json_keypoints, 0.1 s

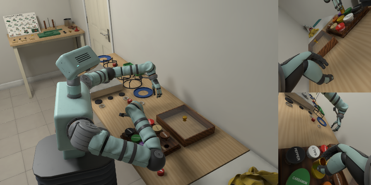R 358 32 113, -1 0 -100, 62 79 0, 19, tips 13 25 104, 20 56 105, 5 56 105. L 558 359 89, 0 0 -100, -34 94 0, 27, tips 13 -19 105, 20 -59 105, 5 -59 105. Base. Camera 117 -1016 969, 19 84 -51, 97 -25 -4
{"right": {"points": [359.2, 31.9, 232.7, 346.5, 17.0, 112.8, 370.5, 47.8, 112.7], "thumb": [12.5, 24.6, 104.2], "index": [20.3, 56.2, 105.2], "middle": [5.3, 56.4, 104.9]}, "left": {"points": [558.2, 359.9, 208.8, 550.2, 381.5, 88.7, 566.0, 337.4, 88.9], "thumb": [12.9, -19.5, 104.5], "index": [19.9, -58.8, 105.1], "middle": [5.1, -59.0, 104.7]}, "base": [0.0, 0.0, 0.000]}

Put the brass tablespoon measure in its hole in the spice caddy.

{"right": {"points": [394.7, -5.3, 232.0, 385.9, -14.1, 112.0, 403.5, 2.9, 112.0], "thumb": [14.4, 41.5, 98.8], "index": [18.4, 45.9, 102.4], "middle": [5.1, 48.3, 102.0]}, "left": {"points": [558.2, 359.7, 208.9, 550.2, 381.5, 88.8, 566.1, 337.2, 89.0], "thumb": [13.0, -19.2, 104.6], "index": [19.9, -58.9, 105.1], "middle": [5.1, -59.1, 104.7]}, "base": [0.0, 0.1, 0.000]}
